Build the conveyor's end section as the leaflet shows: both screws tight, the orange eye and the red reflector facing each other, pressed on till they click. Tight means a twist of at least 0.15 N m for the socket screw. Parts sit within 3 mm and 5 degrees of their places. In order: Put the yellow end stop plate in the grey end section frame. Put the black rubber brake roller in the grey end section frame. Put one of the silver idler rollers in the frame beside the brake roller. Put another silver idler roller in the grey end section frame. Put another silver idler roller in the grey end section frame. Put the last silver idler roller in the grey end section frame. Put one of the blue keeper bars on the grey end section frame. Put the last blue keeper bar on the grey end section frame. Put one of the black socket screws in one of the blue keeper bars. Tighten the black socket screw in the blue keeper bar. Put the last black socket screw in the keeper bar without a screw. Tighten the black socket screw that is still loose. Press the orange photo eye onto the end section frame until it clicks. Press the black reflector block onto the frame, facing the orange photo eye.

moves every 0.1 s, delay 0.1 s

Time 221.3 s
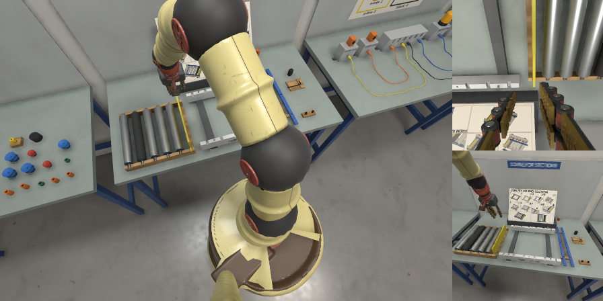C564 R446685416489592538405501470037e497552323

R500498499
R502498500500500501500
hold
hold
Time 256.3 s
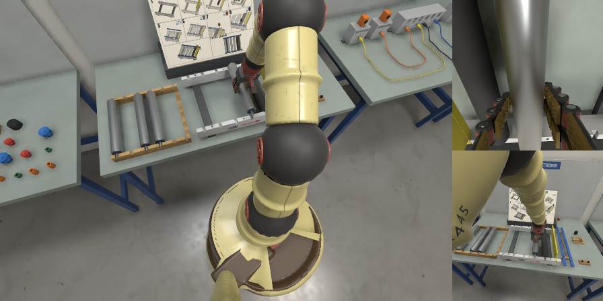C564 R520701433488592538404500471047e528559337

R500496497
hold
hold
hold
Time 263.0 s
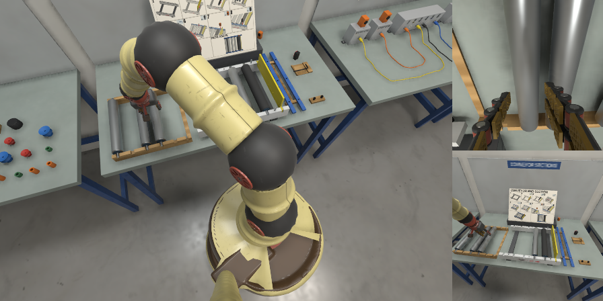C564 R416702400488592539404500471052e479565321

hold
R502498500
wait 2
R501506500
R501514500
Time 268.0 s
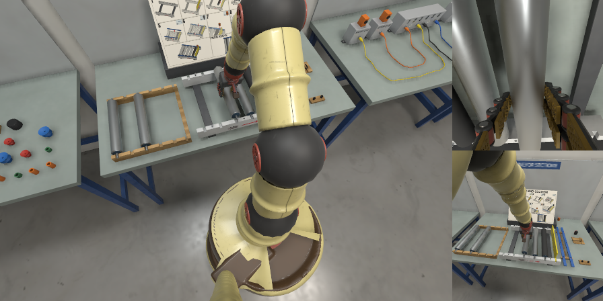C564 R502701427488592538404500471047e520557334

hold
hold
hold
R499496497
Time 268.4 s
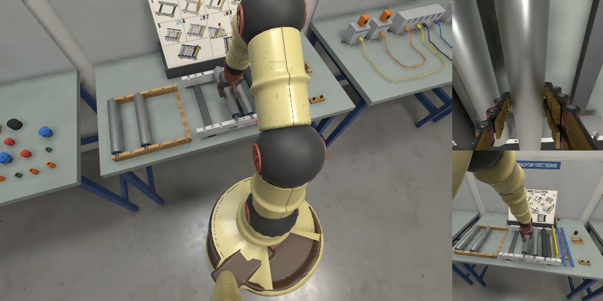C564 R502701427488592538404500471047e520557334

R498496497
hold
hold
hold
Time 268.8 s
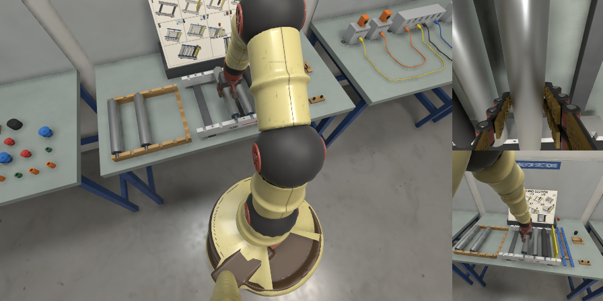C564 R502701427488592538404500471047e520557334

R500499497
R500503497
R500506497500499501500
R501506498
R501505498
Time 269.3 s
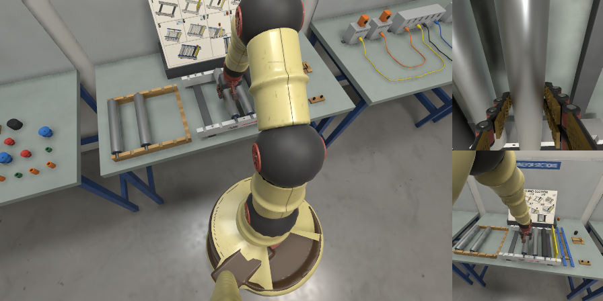C564 R502704427488592538405500470047e520558335

R501503498
hold
hold
Re497499510
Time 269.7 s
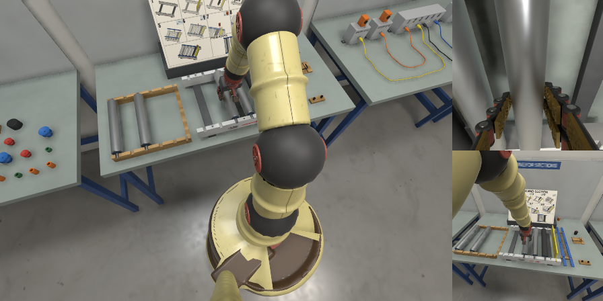C564 R502707426487592538405499470047e520561336

hold
R500498499500500499514
R500498499500500500509
hold
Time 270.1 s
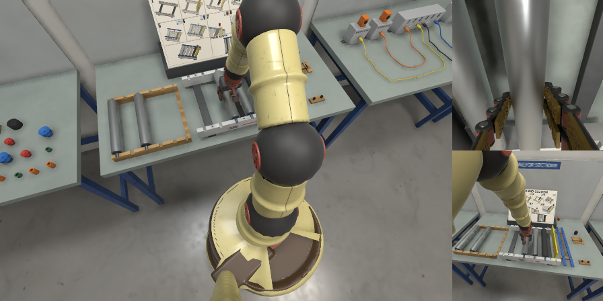C564 R502707427488592538405500470047e520560337

hold
hold
hold
hold
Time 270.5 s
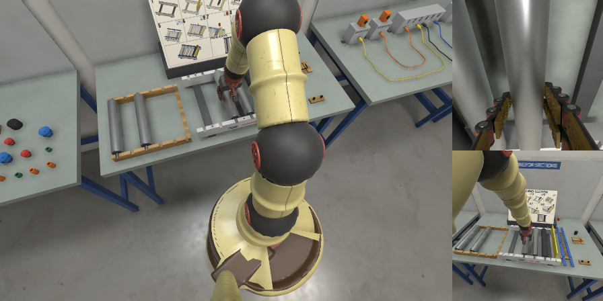C564 R502707427487592538405499470049e520560337

R500499497
hold
hold
hold
R501491498
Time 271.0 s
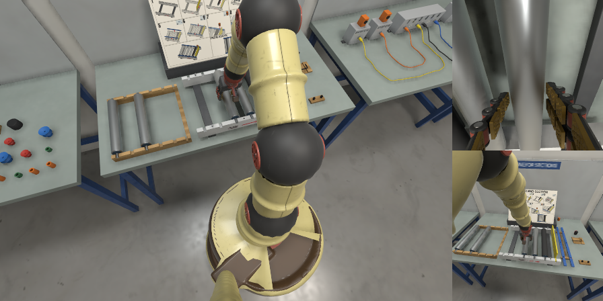C564 R502707427487592538405499470056e520560337

R500481498
R499469499
R496465497500500499495
R483471493
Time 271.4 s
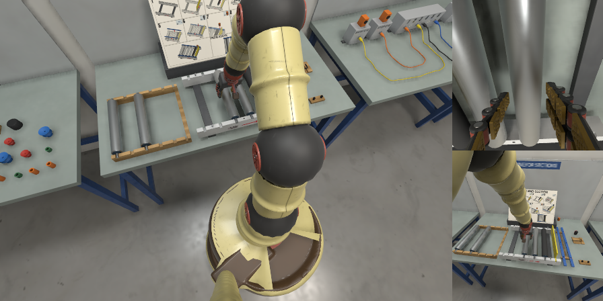C564 R501700427487592538405499470056e520556334

R468484489500500500500
R454496485500500500506
R447502483
R444504481
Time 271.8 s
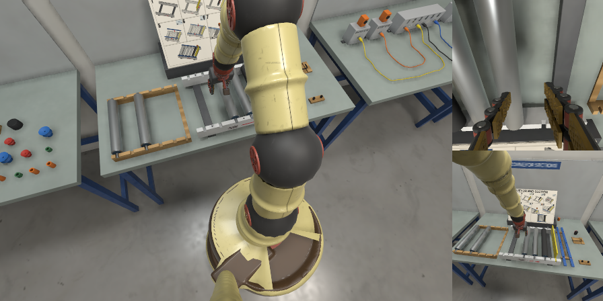C564 R490692423488592538404500471051e514550330

R445503481500500501500
R446503481
R445504481
R445504481
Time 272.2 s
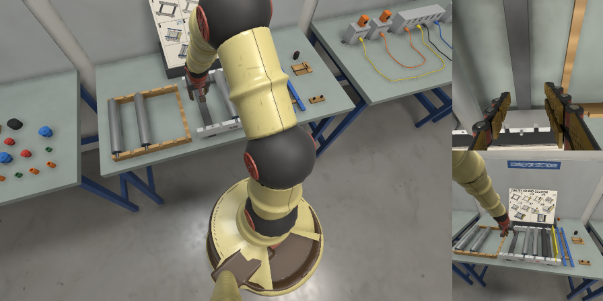C564 R467695416489592538404500471052e504552327

R445504481
R446504482
R446505482
R446505482
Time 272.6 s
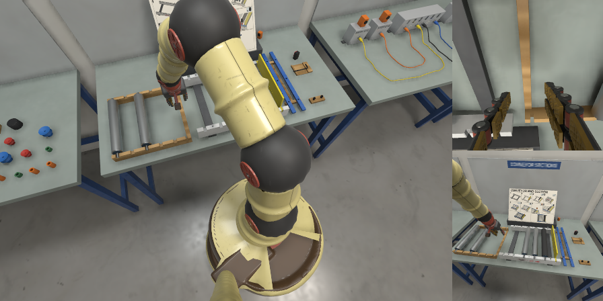C564 R444697409489592538404500471052e493557324

R446504482501500501500
R446504482
R448504482
R453504484
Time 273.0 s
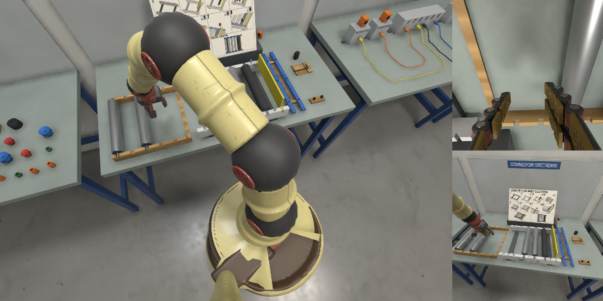C564 R420699402489591539404501471052e481563321

R460503487
R473501491
R484500494
R494498497
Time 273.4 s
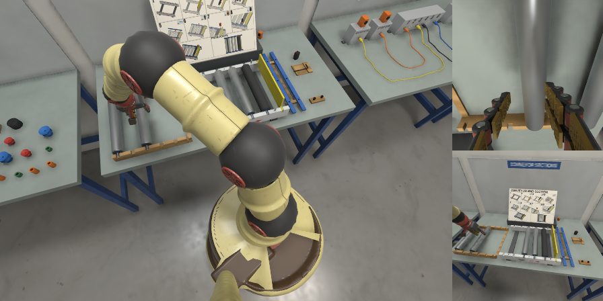C564 R403702396489591539404501471052e472568320

hold
hold
hold
hold
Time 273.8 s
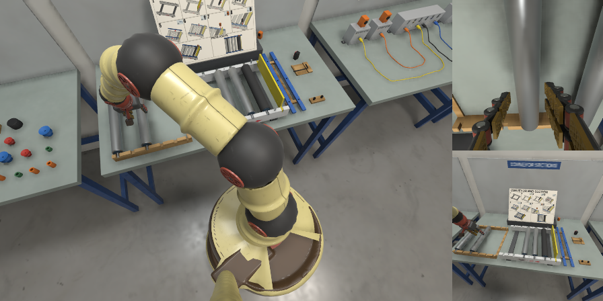C564 R401702396488591539404500471052e471568319

hold
hold
R503498501
hold
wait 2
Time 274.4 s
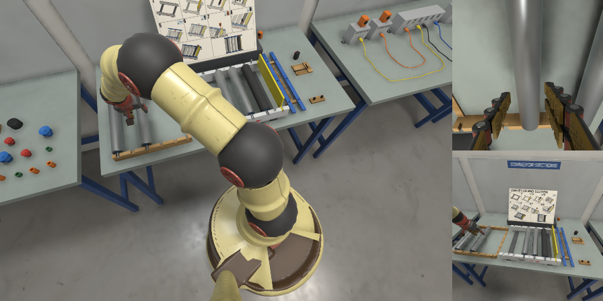C564 R401702396488591539404500471052e471568320

R501506500
R501514500
R502523499
R501525500
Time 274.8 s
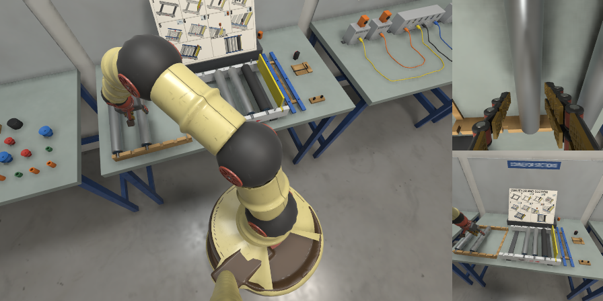C564 R401705396488591539404500471052e470570321

R502523499
R501515500
R502507499
hold
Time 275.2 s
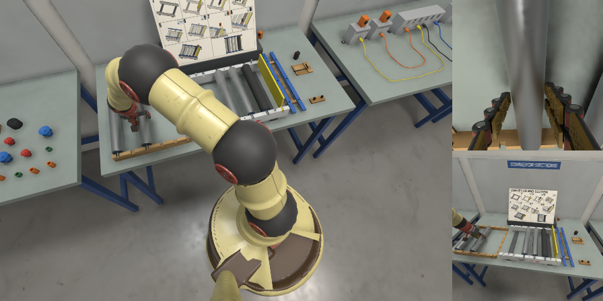C564 R401714396488591539404500471052e468576322

hold
R501497500500500500485
R501498500
hold
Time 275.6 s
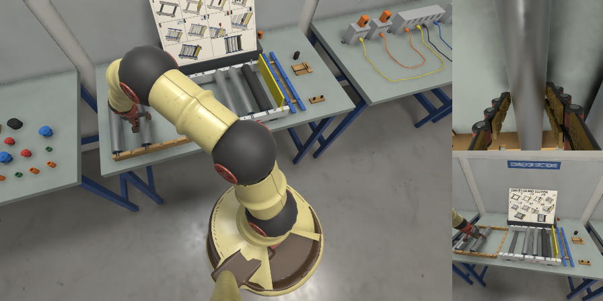C564 R401715396488591539404500471052e467577323

hold
hold
hold
hold
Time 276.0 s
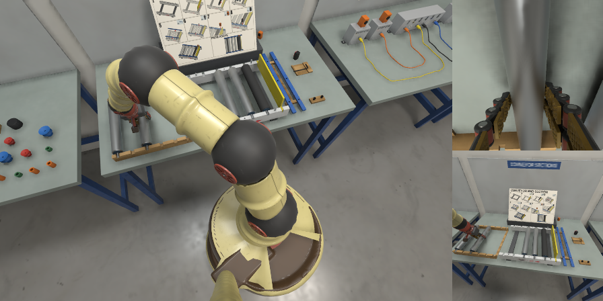C564 R401715396488591539404500471048e467577323

hold
hold
hold
hold
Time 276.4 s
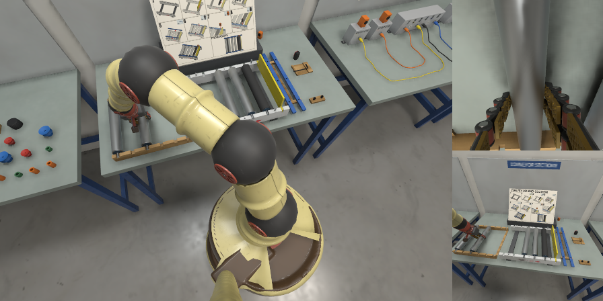C564 R401715396488591539404500471047e467577323

hold
R502492499
R502483499
R501468500
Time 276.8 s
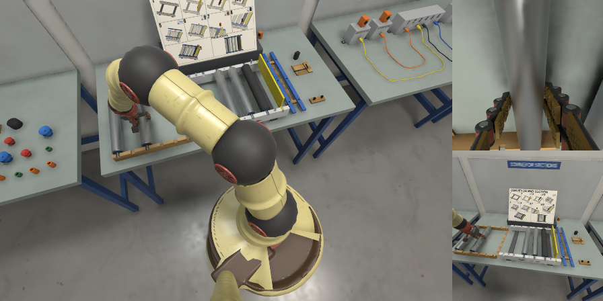C564 R402715396489591539404501471047e468577322

R501456501
R507452501
R515457504
R529470509
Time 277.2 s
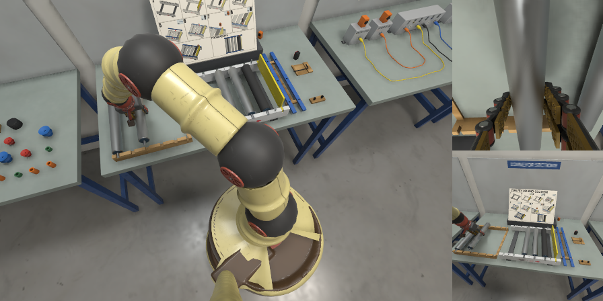C564 R403701396489591539404500471047e473568319

R542483514
R551492516
R553494517
R553495516
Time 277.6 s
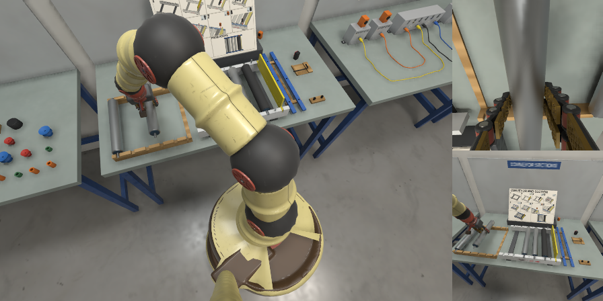C564 R418694401488591539404500470047e483560319

R553496515
R552496515
R552496515
R553496516
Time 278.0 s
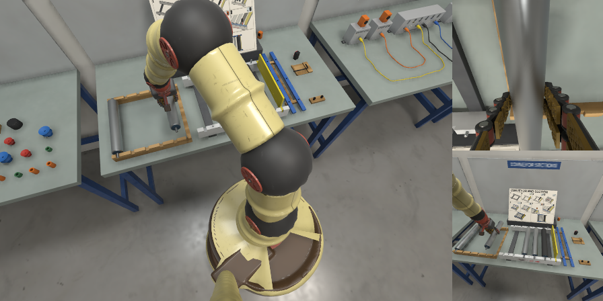C564 R440694407488591539404500470047e493556321

R554497516
R553496516
R552496515
R551496515
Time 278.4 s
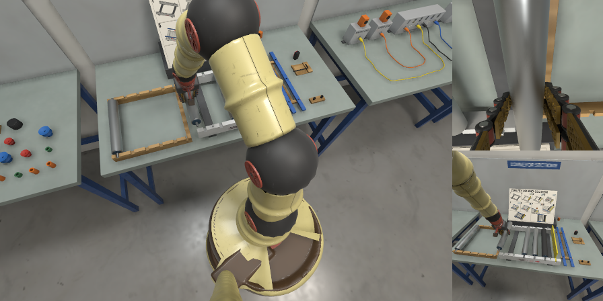C564 R462694414488591539404500470047e502553325

R549498514
R539504511
R528510507
R514513502
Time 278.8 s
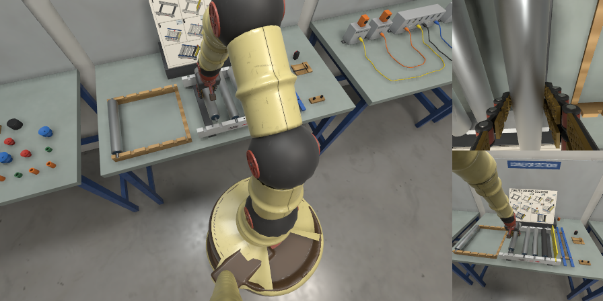C564 R481696420488591539404500471047e510552330

R505509500
R500503498
Re497501509
hold
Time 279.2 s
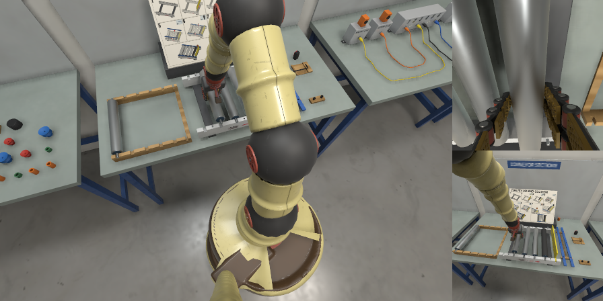C564 R485701421488591539404500471047e511555333

hold
R500500498
R500504497
R500506497
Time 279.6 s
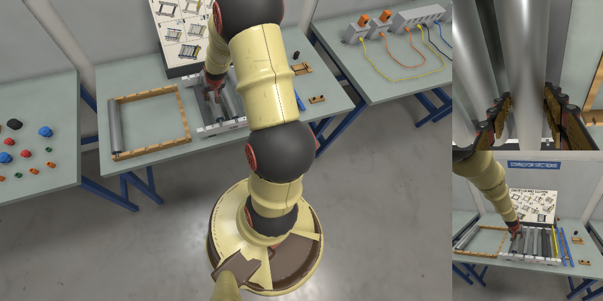C564 R484702421488591539404500471047e511554334

R500505499501499501500
R500505498
R501504498
R501501498500500500500
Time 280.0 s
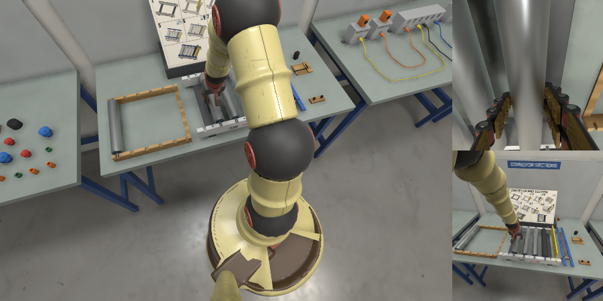C564 R484706421488591539404500470047e510557336

R501497499
hold
hold
R501498499500500500515
R501498499500500500509
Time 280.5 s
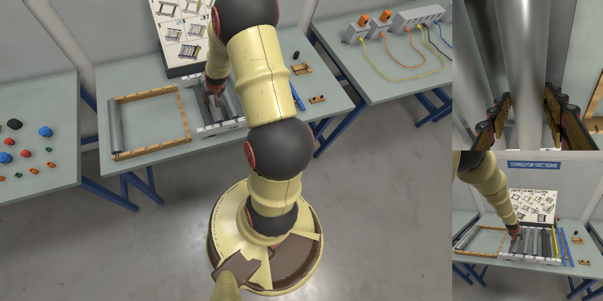C564 R484707421488591539404500470047e510558337

hold
hold
hold
R501499498
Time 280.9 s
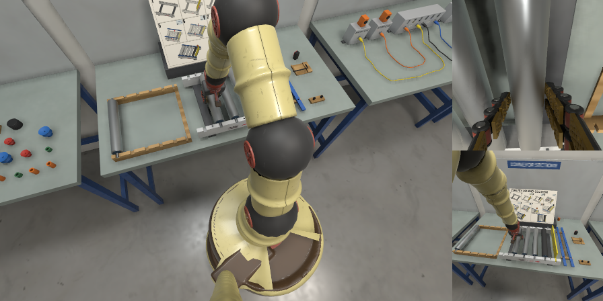C564 R484707422488591539404500470056e510557337

hold
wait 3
R500499497
hold
hold
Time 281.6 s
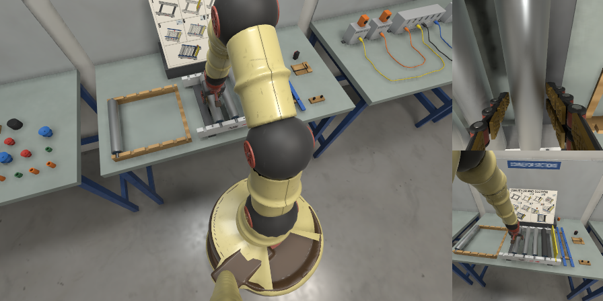C564 R484707421488591539404500471056e510557337

hold
R501490499
R501481499
R500469499
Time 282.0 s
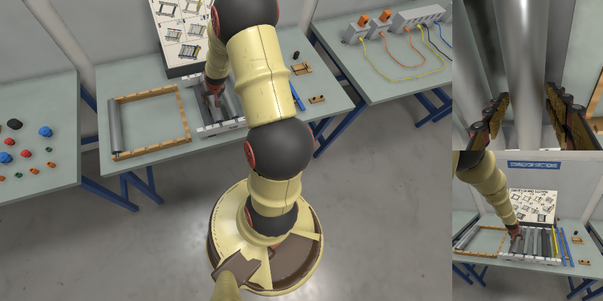C564 R484706421488591539404500470056e510557336

R496465497500500500496
R482470494
R467483489
R454495485500500500506
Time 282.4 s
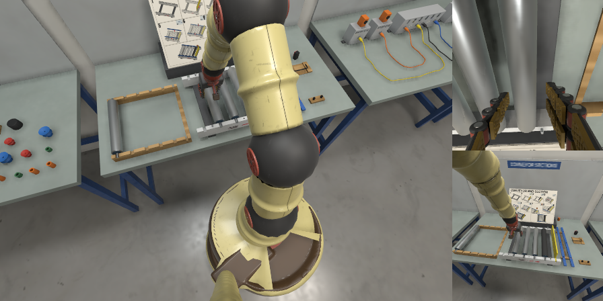C564 R480694420487591539404499470056e510550329

R447501483
R445504481
R445503481
R445503481
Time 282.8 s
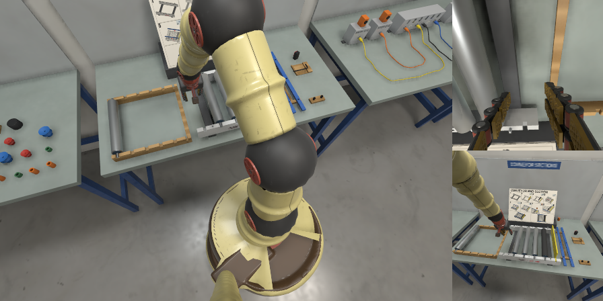C564 R460694414488591539404500471052e501552325

R445503481
R445504481
R446504482e469513499
R446504482e468514499
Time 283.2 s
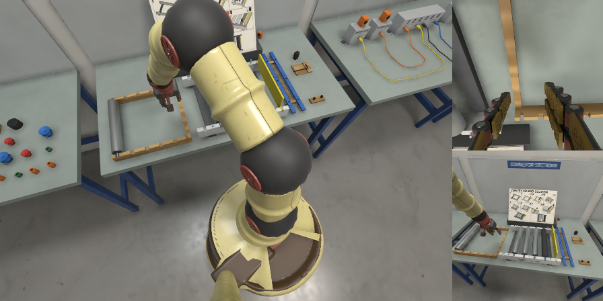C564 R437695407488591539404500471052e490557322

R446504482e469515498
R447504482e468517498
R446502483
R446503483
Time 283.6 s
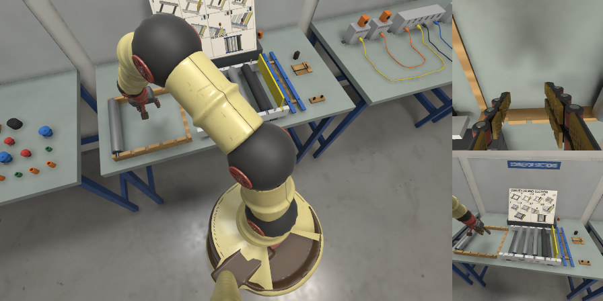C564 R413698399488591539404500471052e478562320

R446504482501500501500
R447504482
R448502483
R453502485
